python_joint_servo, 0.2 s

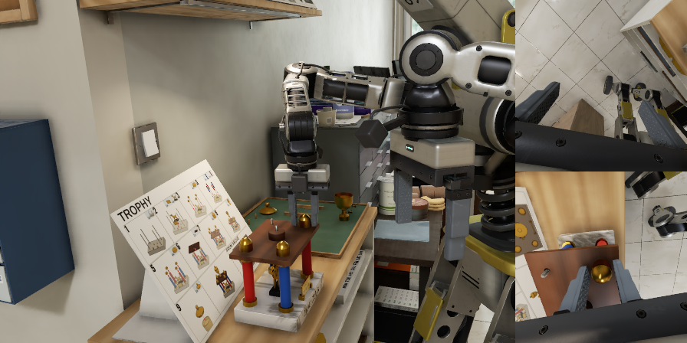R joints 104 30 -108 112 97 -76 -167, 383 -90 168, -1 -2 -100, -91 42 0, 33. L joints 138 77 -118 117 -72 102 -140, 342 344 305, 0 0 -100, 0 -100 0, 110. Torso joints 437. Base. Camera 629 843 535, -15 -96 -25, -98 17 -6
right.servo_j([1.814, 0.528, -1.893, 1.951, 1.699, -1.333, -2.907])
right.gripper.move(0.033)
left.servo_j([2.409, 1.340, -2.062, 2.045, -1.261, 1.782, -2.448])
left.gripper.move(0.110)
torso.move(0.437)
base.move(0.000, 0.000, 0.000)

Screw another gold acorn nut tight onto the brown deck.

right.servo_j([1.813, 0.528, -1.893, 1.952, 1.698, -1.334, -2.915])
